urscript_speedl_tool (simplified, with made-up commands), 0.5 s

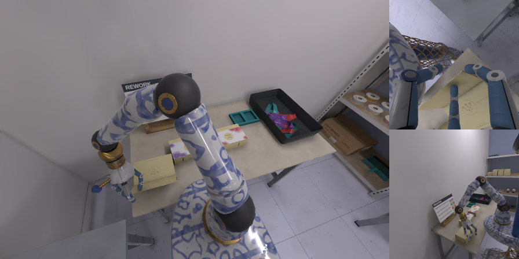R -251 620 167, 17 89 -42, -42 45 79, 50, tips 0 -33 147, 28 16 146, -29 17 146. Base. Camera 775, 0 78 62, 100 0 0

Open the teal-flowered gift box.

speedl(in_tool([-0.006, 0.077, -0.103, -0.07, -0.49, -0.34]), a=5)
rq_move(111)
set_thumb([0.000, -0.030, 0.000])
set_index([0.027, 0.017, 0.000])
set_middle([-0.026, 0.015, 0.000])
set_base([0.000, 0.000, 0.000])
